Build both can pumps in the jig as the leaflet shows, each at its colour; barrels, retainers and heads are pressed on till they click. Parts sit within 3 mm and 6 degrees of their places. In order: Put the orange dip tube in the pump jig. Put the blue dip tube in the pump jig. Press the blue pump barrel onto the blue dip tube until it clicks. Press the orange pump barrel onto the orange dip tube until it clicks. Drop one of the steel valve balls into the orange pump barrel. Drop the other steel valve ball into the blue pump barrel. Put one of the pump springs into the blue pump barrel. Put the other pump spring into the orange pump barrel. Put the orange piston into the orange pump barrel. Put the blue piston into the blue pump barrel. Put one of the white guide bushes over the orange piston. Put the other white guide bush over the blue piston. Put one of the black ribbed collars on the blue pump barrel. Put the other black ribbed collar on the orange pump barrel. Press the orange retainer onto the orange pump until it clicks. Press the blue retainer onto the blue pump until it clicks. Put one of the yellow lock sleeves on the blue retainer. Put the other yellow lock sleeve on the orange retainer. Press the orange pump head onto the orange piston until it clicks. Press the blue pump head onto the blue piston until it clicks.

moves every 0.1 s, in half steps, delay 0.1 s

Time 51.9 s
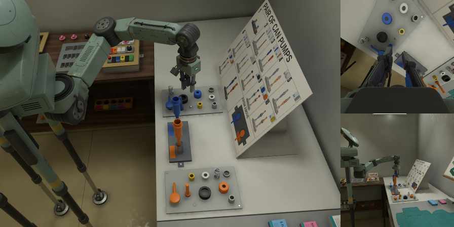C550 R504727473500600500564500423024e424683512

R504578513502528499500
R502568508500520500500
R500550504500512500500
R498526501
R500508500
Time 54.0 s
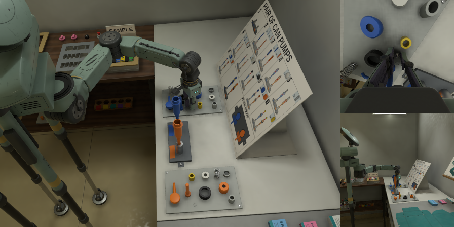C550 R505758476500600500546500411012e423700515

hold
R500496500
R500478500500500500497
R499454498
R499428498
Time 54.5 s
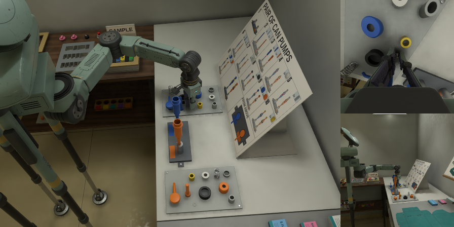C550 R505756476500600500546500411009e423699515

R497408495e498450496
R496400491e502444495
R494402487e503450492
R491406482e499434489
R489412477e495422485
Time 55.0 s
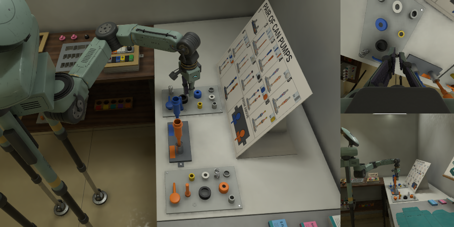C550 R504732474500600500546500411009e424687513

R487420473e495434485
R485430469e500456487
R482438464e501466488
R480448459e503470488
R476454452e503472488
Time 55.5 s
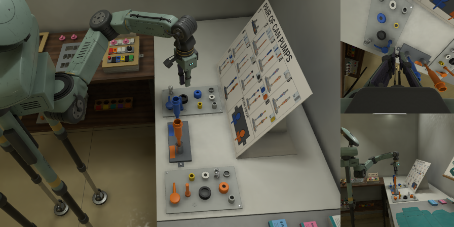C550 R500710465500600500546500411009e424670509

R473460444e503474488
R471468441e505476487
R470480439
R474498448e513502496
R481516460e514516502
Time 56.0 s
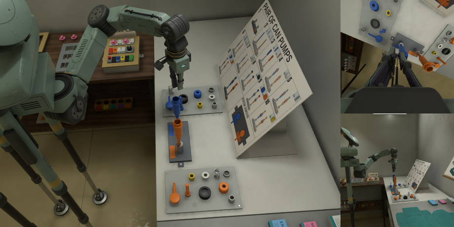C550 R493702451500600501546501411009e425664506

R489532477e507518505
R495536489
R498524496
hold
hold
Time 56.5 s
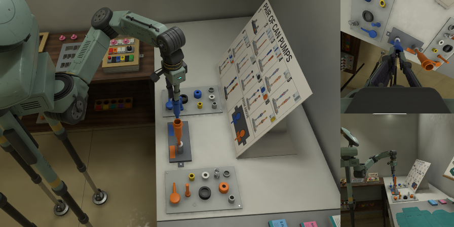C550 R490708445500600500546500411009e427668506

hold
hold
hold
R501504502
hold
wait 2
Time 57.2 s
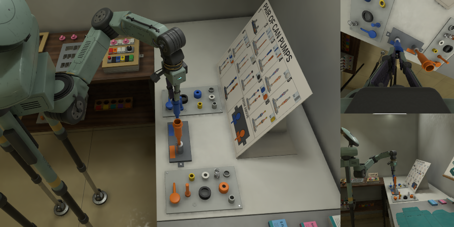C550 R490709446500600500546500411009e427668507

R500500500500500500525
hold
hold
hold
hold
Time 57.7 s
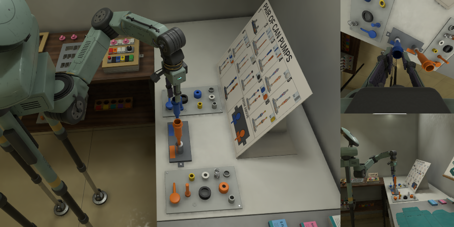C550 R490709446500600500546500411028e427668507

hold
hold
hold
R500494500
R501478502
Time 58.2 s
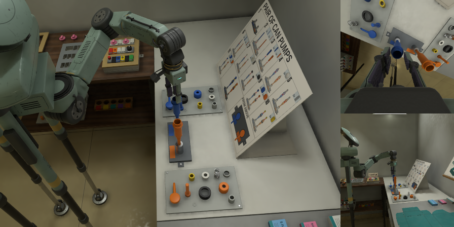C550 R490708446500600500546500411034e427668507

R499470507500498500500
R496474520500494500500
R493488537500492500500
R492506553500492500500e463508520
R492524566500488500500e457518526
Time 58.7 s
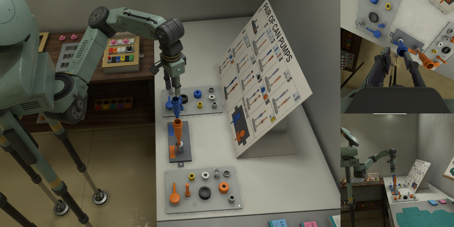C550 R489703452500600500550500413034e424667507

R492538575500484500500e451526528
R491548582500482500500e448532530
R489554583500482500500e449536527
R489558581500480500500e450536525
R490560579502480499500e452536521
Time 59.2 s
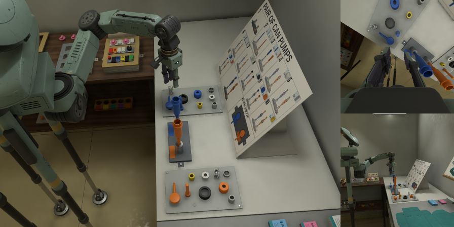C550 R486715473500600499563499422034e411674515

R490562579502480499500e455536518
R490560576500482500500e460532513
R490564576500482500500
R490564567502484499500
R493562555502486499500
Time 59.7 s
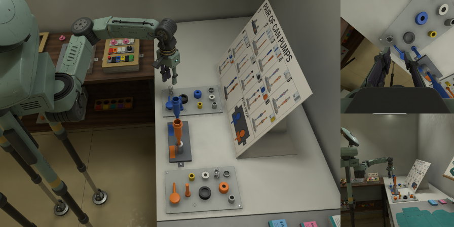C550 R483735495500600499576500436034e397687520

R495552536
R498538519501496502500
R499516507
hold
hold
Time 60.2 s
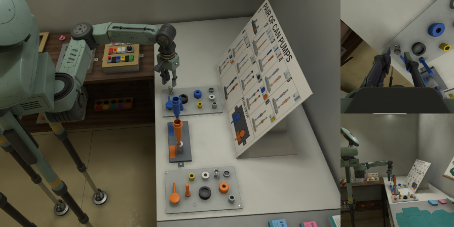C550 R483743501500600500579500439034e395691520

hold
R502518499e498502501
R502534499
R500538500
R500530500
R500516500
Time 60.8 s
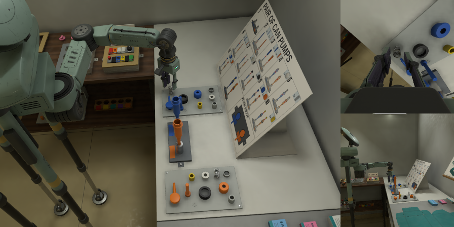C550 R483749500499600500579500439034e395694521

R500506500
hold
hold
R500500500500500500481
hold
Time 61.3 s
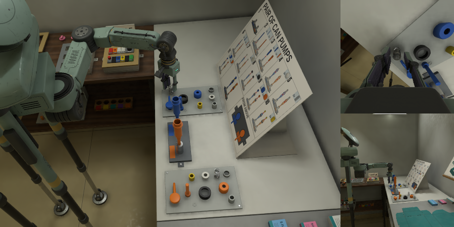C550 R483751500500600500579500439032e395695521

hold
hold
hold
hold
R500496500
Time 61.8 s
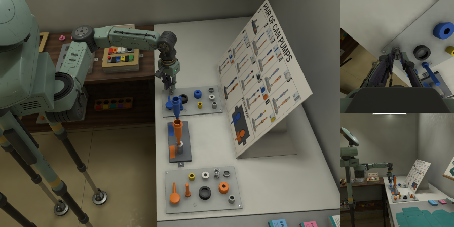C550 R483751500500600500579500439019e395695521

R501478497
R501456493
R502438477e509464496
R505426460e517454494
R507420445500500500500e524452490
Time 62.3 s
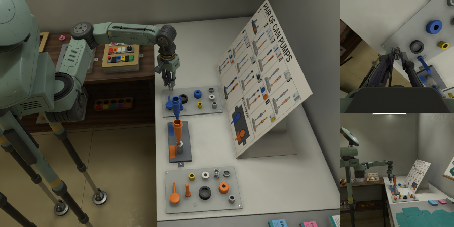C550 R483740497500600500579500439019e396690520

R509420436
R510420429
R509424427
R511424423e541450480
R510428421e543446474
